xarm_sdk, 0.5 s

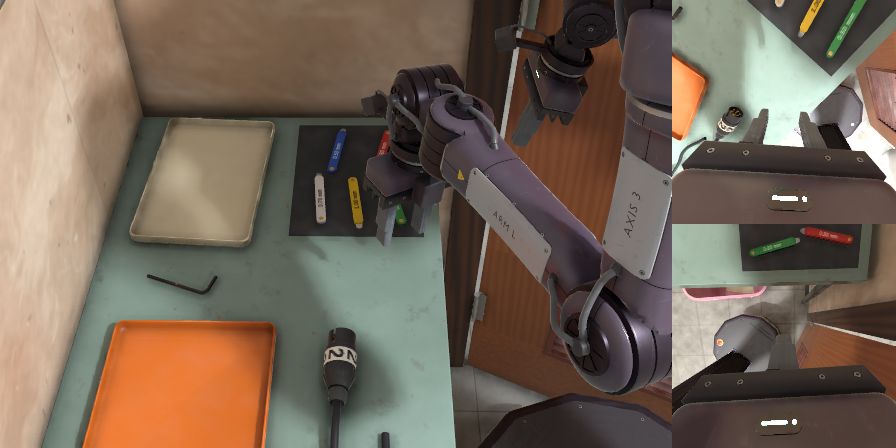R 343 -87 115, 20 19 -96, 70 -71 0, 0. L 362 160 110, 4 12 -99, -29 -95 -12, 44. Base. Camera -75 731 895, 47 -49 -73, -74 -68 -3
right.set_servo_cartesian([343.4, -87.0, 115.1, 179.9, -16.1, 44.4])
right.set_gripper_position(0)
left.set_servo_cartesian([361.6, 160.3, 109.5, -172.9, -0.2, -17.0])
left.set_gripper_position(339)
base.move(0.0, 0.0, 0.0)

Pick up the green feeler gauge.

right.set_servo_cartesian([345.1, -85.3, 114.7, 179.9, -16.0, 44.4])
right.set_gripper_position(3)
left.set_servo_cartesian([363.3, 162.0, 108.6, -173.0, -0.1, -17.0])
base.move(29.7, 27.1, -14.0)
